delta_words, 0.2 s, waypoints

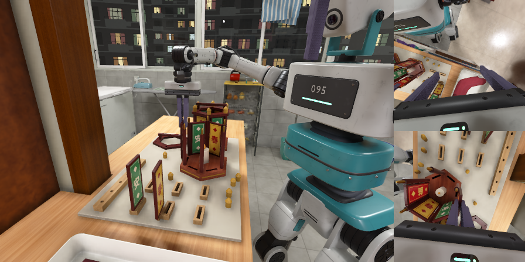R -52 245 756, 0 100 0, -99 0 16, 7. L 229 -13 322, 0 100 0, 30 0 -95, 128. Base. Camera 442, 0 34 94, 100 -1 0

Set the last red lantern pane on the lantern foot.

R right 11 down 1 near 2 close 7 L right 0 B500500500
